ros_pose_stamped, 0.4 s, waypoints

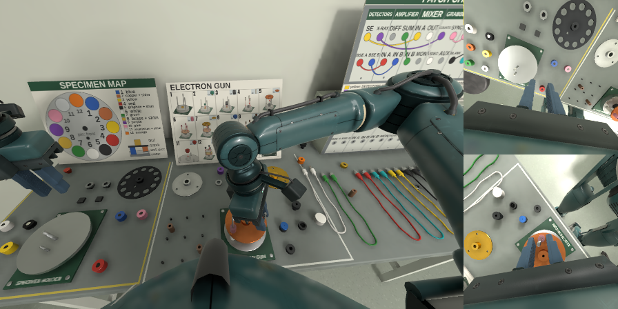R 279 -90 111, -13 -30 -94, -91 41 0, 23. L 344 342 190, 0 0 -100, 16 -99 0, 23. Base. Camera 112 -7 467, 73 -6 -68, -9 -100 0
right_pose: {position: {x: 0.2787, y: -0.0903, z: 0.1109}, orientation: {x: 0.535, y: -0.828, z: 0.091, w: 0.139}}
right_gripper: {position: 0.0229}
left_pose: {position: {x: 0.3437, y: 0.3419, z: 0.1902}, orientation: {x: -0.997, y: -0.079, z: 0.000, w: 0.002}}
left_gripper: {position: 0.0229}
base: {forward: 0.0000, left: 0.0000, turn_left: 0.000}

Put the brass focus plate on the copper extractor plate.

right_pose: {position: {x: 0.2888, y: -0.0964, z: 0.1622}, orientation: {x: 0.476, y: -0.865, z: 0.077, w: 0.139}}
right_gripper: {position: 0.0259}
